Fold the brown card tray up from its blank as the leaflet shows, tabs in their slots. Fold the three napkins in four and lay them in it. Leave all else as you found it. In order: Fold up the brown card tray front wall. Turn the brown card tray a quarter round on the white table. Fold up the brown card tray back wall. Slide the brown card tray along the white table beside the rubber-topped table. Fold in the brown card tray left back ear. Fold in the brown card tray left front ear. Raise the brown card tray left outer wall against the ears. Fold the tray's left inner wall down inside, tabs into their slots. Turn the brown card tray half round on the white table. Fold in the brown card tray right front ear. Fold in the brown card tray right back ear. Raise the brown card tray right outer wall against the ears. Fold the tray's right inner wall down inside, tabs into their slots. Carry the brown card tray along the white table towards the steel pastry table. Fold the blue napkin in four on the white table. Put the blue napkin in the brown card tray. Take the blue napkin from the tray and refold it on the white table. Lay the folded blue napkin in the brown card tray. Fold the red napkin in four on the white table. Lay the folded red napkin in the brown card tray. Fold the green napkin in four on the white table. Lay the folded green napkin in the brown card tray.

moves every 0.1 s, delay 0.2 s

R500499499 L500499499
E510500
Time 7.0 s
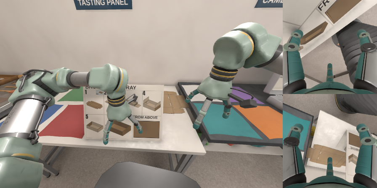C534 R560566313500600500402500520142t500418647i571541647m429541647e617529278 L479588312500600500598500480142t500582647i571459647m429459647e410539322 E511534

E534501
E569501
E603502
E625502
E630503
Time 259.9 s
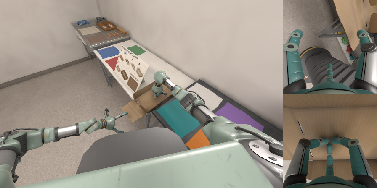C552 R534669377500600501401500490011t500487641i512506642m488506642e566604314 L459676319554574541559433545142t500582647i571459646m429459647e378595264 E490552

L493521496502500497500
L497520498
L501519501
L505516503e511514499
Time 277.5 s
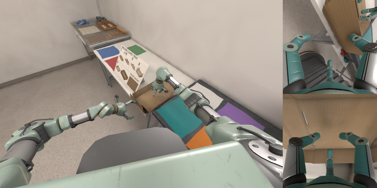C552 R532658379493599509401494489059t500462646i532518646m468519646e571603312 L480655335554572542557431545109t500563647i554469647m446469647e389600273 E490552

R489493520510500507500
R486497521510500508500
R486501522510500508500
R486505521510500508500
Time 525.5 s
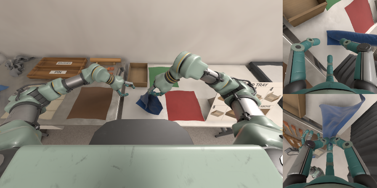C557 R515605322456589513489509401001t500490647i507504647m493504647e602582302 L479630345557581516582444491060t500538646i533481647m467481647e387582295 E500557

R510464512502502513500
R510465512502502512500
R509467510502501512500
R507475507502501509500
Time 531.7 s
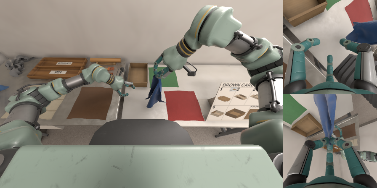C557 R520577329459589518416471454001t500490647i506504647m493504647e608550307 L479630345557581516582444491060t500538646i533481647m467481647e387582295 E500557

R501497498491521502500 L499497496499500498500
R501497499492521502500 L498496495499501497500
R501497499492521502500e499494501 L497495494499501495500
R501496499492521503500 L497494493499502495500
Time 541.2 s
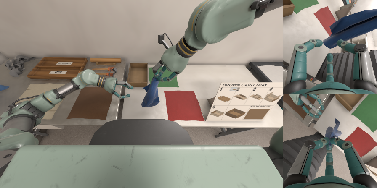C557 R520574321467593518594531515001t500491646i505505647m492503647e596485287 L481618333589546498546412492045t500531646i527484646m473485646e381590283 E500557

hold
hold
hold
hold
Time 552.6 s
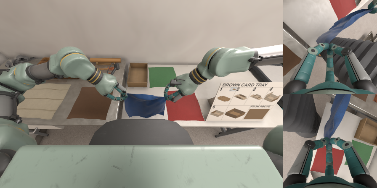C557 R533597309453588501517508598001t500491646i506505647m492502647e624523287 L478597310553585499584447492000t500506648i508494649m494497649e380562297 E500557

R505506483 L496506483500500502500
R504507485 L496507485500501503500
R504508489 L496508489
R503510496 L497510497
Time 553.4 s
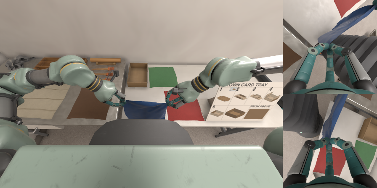C557 R535602303453588501517508598001t500491646i506505647m492502647e627527285 L476602304550586499586450491000t500506648i508494649m494497649e379563295 E500557

R500516521 L500516521
R500516522 L500517522501499500500
R500516523501500500500 L500517523502499500500
R500517524502501500500 L500517524503499500500
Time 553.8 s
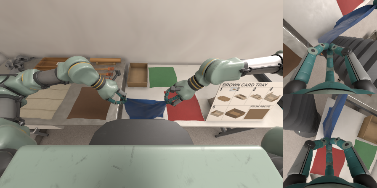C557 R535607309453588501517508598001t500491646i506505647m492502647e625530288 L477607310550587498586450491000t500506648i508494649m494497649e380566295 E500557

R500518525 L500517525503499500500
R501518526503501500500 L499518525
R501518526503501499500 L500518526502498500500
R501517526503501499500 L500518526503499500500
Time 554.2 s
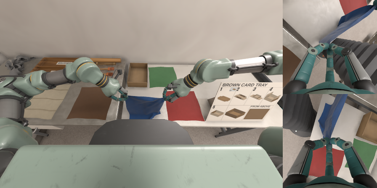C557 R535613318453588502518507598001t500491646i506505647m492502647e623533292 L477613319550587501586450491000t500506648i508494649m494497649e381569296 E500557

R500518526503502500500 L500518526503498500500
R500518526 L499518526
R500518525503501500500 L499518525502498500500
R500519525503501500500 L500518525503499500500
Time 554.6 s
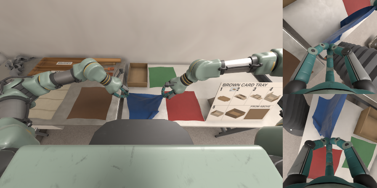C557 R536620327453588505519504598001t500491646i506505647m492502647e620537296 L477620328550587503586451491000t500506648i508494649m494497649e383572297 E500557

R500520525 L500520525503499500500
R500521525503502500500 L500521525503498500500
R500521525503502500500 L500521525503498500500
R500521525503502500500 L500521525503498500500
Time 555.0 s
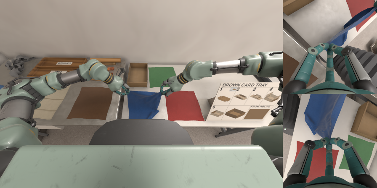C557 R536626336453588508520502598001t500491646i506505647m492502647e617542299 L477626336550586506587451491000t500506648i508494649m494497649e386574298 E500557

R501521524503501500500 L500521525503498500500
R501521523503502500500 L500521524503498500500
R500520522503502500500 L500519523504498500500
R500518521503502500500 L500518520
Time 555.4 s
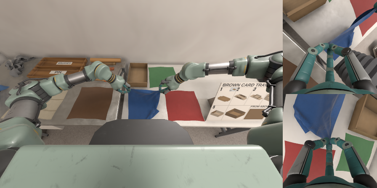C557 R536634344453588511522499598001t500491646i506505647m492502647e614548302 L477634345550586509587451492000t500506648i508494649m494497649e390578300 E500557

R500517518503501499500e486513510 L499517518503499500500
R500515516 L499515516502499500500
R500514514502501500500 L500514515502499500500
R500513514502501500500 L500513514502499500500
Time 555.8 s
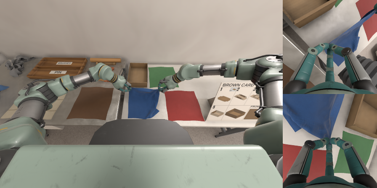C557 R536641352454587515524496597001t500491646i506505647m492502647e611553305 L477641353550586513587451491000t500506648i508494649m494497649e393581301 E500557

R500513513502501500500 L500513513502499500500
R501509509502501500500 L500509508
hold
hold
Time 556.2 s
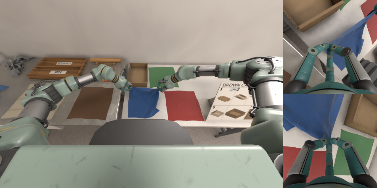C557 R536645356454587516524495597001t500491646i506505647m492502647e608557307 L478645357550585515587451491000t500506648i508494649m494497649e396584302 E500557

hold
hold
hold
hold
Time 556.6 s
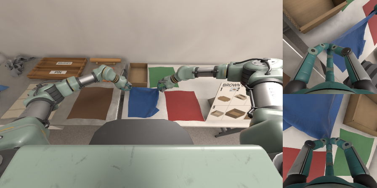C557 R536647358454587518525493597001t500491646i506505647m492502647e607558307 L478647359550585516587451491000t500506648i508494649m494497649e397585302 E500557

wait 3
R498500502501502496500 L499500503501499500500
R497502506501505492500 L497502507502499500500
R495504510502507488500 L496504511
R496505511502509487500e474492517 L496505511502499500500
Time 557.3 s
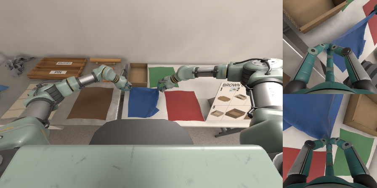C557 R536647358455587518525493597001t500491646i506505647m492502647e607558307 L477647359550585516587451491000t500506648i508494649m494497649e397585302 E500557

R496505512503509487500e476499514 L496504511502498500500
R497505511503509487500 L497504511
R497504511503508488500 L497503511502498501500
R497504511502508488500 L497504511502499501500
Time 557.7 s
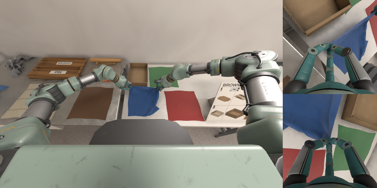C557 R535649362468592523532487594001t500491646i506505647m492502647e599554312 L477649363550585518587451491000t500506648i508494649m494497649e399586302 E500557

R497505512502508488500 L496504511503499500500
R496505512502509487500e469504512 L496504511503499500500
R496505512503509487500e471510510 L496504511
R496504510503508488500e470511510 L496504510502498500500
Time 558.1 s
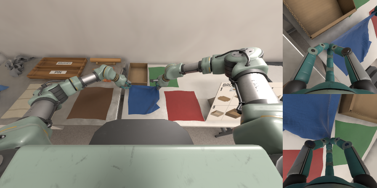C557 R535651367483595528538480590001t500491646i506505647m492502647e591554317 L476651367549585521587452492000t500506648i508494649m494497649e400586303 E500557

R497503507502506492500e479508506
R499501503501503495500
hold
hold
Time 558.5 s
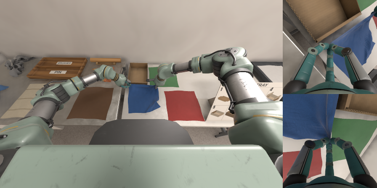C557 R534653371499595531543473586001t500491646i506505647m492502647e582556320 L475652371549584523587452492000t500506648i508495649m494497649e402587304 E500557

L500499499
hold
hold
hold
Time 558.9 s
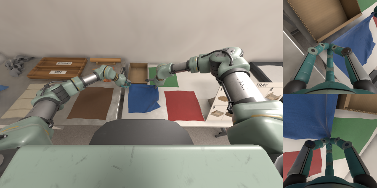C557 R534654371501595531544472585001t500491646i506505647m492502647e581557320 L475652371549584524587452492000t500506648i508495649m494497649e402587304 E500557

R502488490499499501500 L501487490499501500500
R503476481498498502500 L502477482498501500500
R504466474497498503500 L503467475498502500500
R504463470497498503500 L503465472497502501500
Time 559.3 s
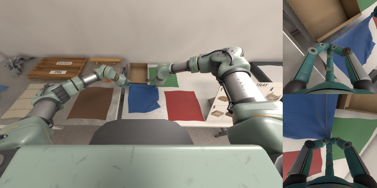C557 R534652370501595531543472586001t500491646i506505647m492502647e581556320 L475651370549584523587452492000t500506648i508495649m494497649e402587303 E500557

R504463470497498503500 L503464471
R504463471497497503500 L504465471497502500500
R504464471496497503500 L503465472497501500500
R503465471496497503500 L503466472497502500500
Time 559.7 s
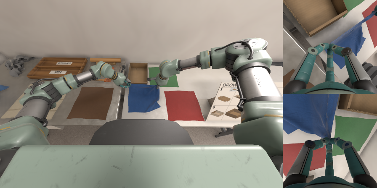C557 R535641362497596528542476587001t500491646i506505647m492502647e589548318 L476641362549585520587452491000t500506648i508495649m494497649e396582303 E500557

R502467470496499502500 L502466471497502500500
R502469470496499501500 L502469470497502500500
R501470469496500500500 L501470469497501500500
R501471469496500500500 L501471469497501500500
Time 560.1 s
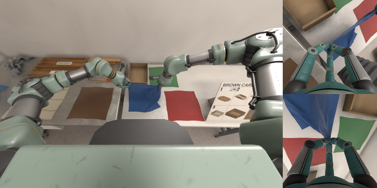C557 R535630352493597524541481589001t500491646i506505647m492502647e595539314 L476630353549586517587452491000t500506648i508495649m494497649e391577302 E500557

R500471469496500500500 L500471469
R500472469496499500500 L500471469498502500500
R500472469496499500500 L500471469498502500500
R500472468496500500500 L500471469498502500500
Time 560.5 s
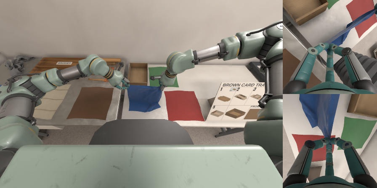C557 R535621342493598520541485590001t500491646i506505647m492502647e599531312 L477621343549586514587451492000t500506648i508495649m494497649e387572300 E500557

R500473469496500499500 L500473468497501500500
R500475469496500499500 L500475468497501500500
R500479469496500500500 L500479468497501500500
R500482469495500500500 L500483469497502500500
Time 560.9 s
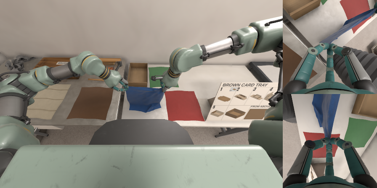C557 R535613334493598516540488591001t500491646i506505647m492502647e600523309 L476613335549586511587451491000t500506648i508495649m494497649e384567299 E500557

R501486469495500500500 L500486469497502500500
R501488469495499500500 L500488469497502500500
R501490469495499500500 L500490469497502500500
R500491469495499500500 L500490469496502500500
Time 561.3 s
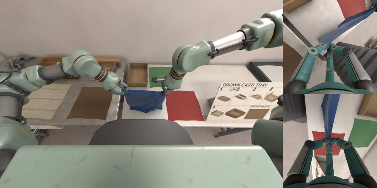C557 R535606322493599511540493591001t500491646i506505647m492502647e601517306 L476606323550587507587451491000t500506648i508495649m494497649e381565297 E500557

R500491469495500500500 L500491469496502500500
R500491469495500500500 L500490469496502500500
R500491469495500500500 L500490469497502500500
R500491471495500500500 L500490471497502500500
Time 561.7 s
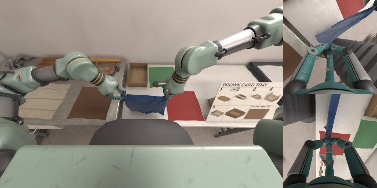C557 R535604313493600505539498592001t500491646i506505647m492502647e602514305 L476604313550587503587451491000t500506648i508495649m494497649e380563296 E500557

R500493479 L500493479
L500496488
R500498495
hold
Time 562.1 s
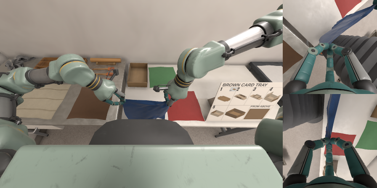C557 R535601304493600501539502592001t500491646i506505647m492502647e601511303 L476601305550587499586451491000t500506648i508495649m495497649e379563295 E500557

hold
R501499499
hold
hold
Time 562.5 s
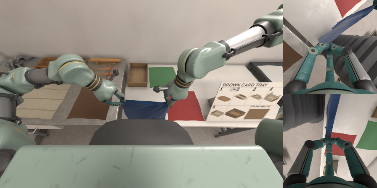C557 R535601304493600500539503592001t500491646i506505647m492502647e601510303 L476601305550587499586450491000t500506648i508494649m495497649e379562295 E500557

hold
hold
hold
hold
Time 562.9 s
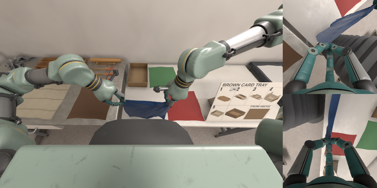C557 R535601304493600500539503592001t500491646i506505647m492502647e601510303 L476601305550587499586450491000t500506648i508495649m495497649e379563295 E500557

hold
hold
hold
hold
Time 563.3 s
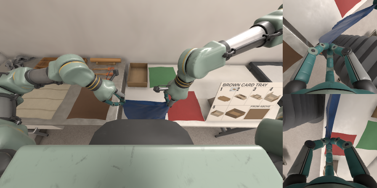C557 R535601304493600500539503592001t500491646i506505647m492502647e601510303 L476601305550587499586450491000t500506648i508495649m495497649e379563295 E500557

hold
hold
hold
hold
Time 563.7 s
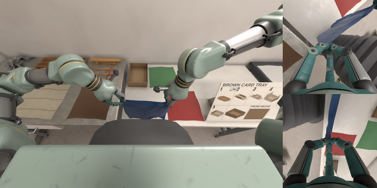C557 R535601304493600500539503592001t500491646i506505647m492502647e601510303 L476601305550587499586450491000t500506648i508495649m495497649e379563295 E500557

hold
hold
hold
hold
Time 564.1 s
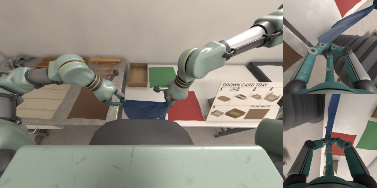C557 R535601304493600500539503592001t500491646i506505647m492502647e601510303 L476601305550587499586450491000t500506648i508495649m495497649e379563295 E500557

hold
hold
hold
hold
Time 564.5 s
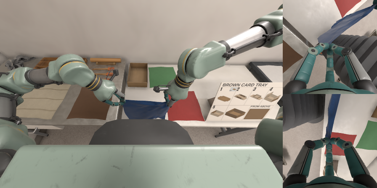C557 R535601304493600500539503592001t500491646i506505647m492502647e601510303 L476601305550587499586450491000t500506648i508495649m495497649e379563295 E500557

hold
hold
hold
hold
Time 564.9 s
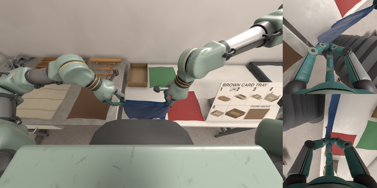C557 R535601304493600500539503592001t500491646i506505647m492502647e601510303 L476601305550587499586450491000t500506648i508495649m495497649e379563295 E500557

hold
hold
R500503494 L500503494
R499508491499499500500 L500508491
R499512494 L500513495
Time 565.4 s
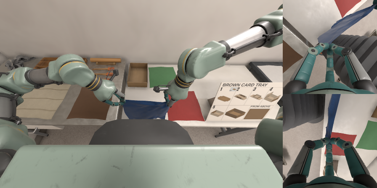C557 R535601304493600500539503592001t500491646i506505647m492502647e601510303 L476601305550587499586450491000t500506648i508495649m495497649e379563295 E500557

R500514503 L501514504
R501515516 L501515516
R501515525501500500500 L501515525
R501515531502500500500 L501515531501499500500
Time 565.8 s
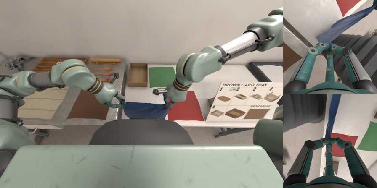C557 R534605303493600499538503592001t500491646i506505647m492502647e601513305 L476605304550587499586450491000t500506648i508494649m495497649e378565294 E500557

R501514533504500500500 L500514534
R500514534504501500500 L500513534502498500500
R500513535505501500500 L500513535503498500500
R500513536505501500500 L501513535504498500500
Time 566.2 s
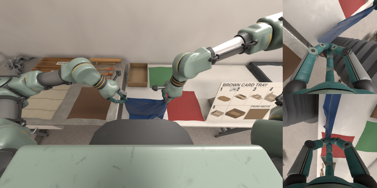C557 R535610313493600501539502592001t500491646i506505647m492502647e601518307 L476611314550587500586450492000t500506648i508494649m495497649e380567295 E500557

R501513536505500500500 L500513536
R501514535505500500500 L501514536503499500500
R501515535505500500500 L500514535503498500500
R501516533505500500500 L500516533504498500500
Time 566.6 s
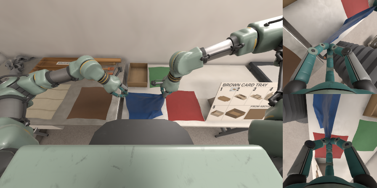C557 R535615326493600506539497592001t500491646i506505647m492502647e600523309 L476615326550587503587451491000t500506648i508494649m494497649e382569297 E500557

R501517532505500500500 L500516532504498500500
R500518530505500500500 L500518530504498500500
R500519529505500500500 L500519529505497500500
R500519528505501500500 L501520528505497500500
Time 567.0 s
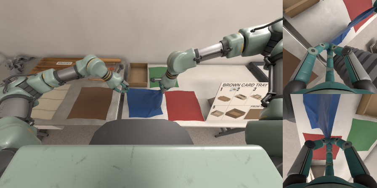C557 R535621337493599511539492592001t500491646i506505647m492502647e598528311 L477621338550586507587451491000t500506648i508494649m494497649e385571299 E500557

R501520528505501500500 L501519528505497500500
R501520528505501500500 L500519528504498500500
R501520527505500500500 L500520527504498500500
R500521525506500500500 L500521526504498500500
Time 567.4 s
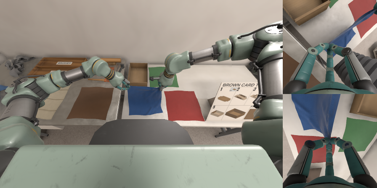C557 R535628347493598516540488591001t500491646i506505647m492502647e596534314 L477628348550586513587451492000t500506648i508494649m494497649e389575300 E500557

R500522524505500500500 L501522524504498500500
R500522522505500500500 L500522523504498500500
R501523522505500500500 L500523522503498500500
R500523521505500500500 L500522522503498500500
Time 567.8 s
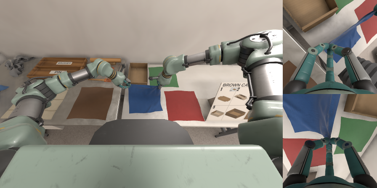C557 R535635356494597522540483590001t500491646i506505647m492502647e594541315 L477635357550585517587451491000t500506648i508494649m494497649e393579302 E500557

R501523521505501500500 L501523521503498500500
R501523520505501500500 L501523521503498500500
R501522519505501500500 L500522520503498500500
R500516513504500500500 L500515514
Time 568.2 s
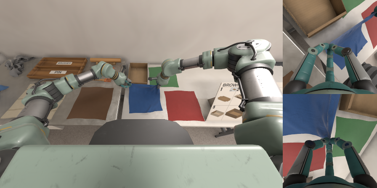C557 R535643363494596527540478589000t500491646i506505647m492502647e591548317 L477643365549584521587451492000t500506648i508494649m494497649e397583303 E500557

R500508507
hold
hold
hold
